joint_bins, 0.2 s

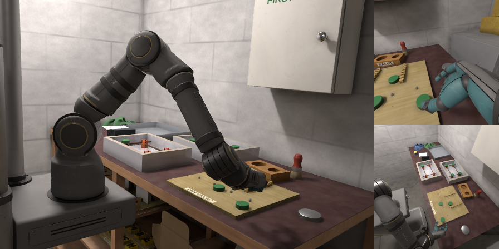R joints 33 34 -32 114 -86 -69 107, 410 -261 904, 43 63 -64, 82 -57 -1, 33, tips 12 8 105, 12 71 105, 6 36 63. Torso joints 511. Camera -231 -779 1199, 63 76 -17, 78 -63 6

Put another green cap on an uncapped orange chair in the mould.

130 134 130 126 131 127 124 103 128 128 128 128 128 128 128 128 128 128
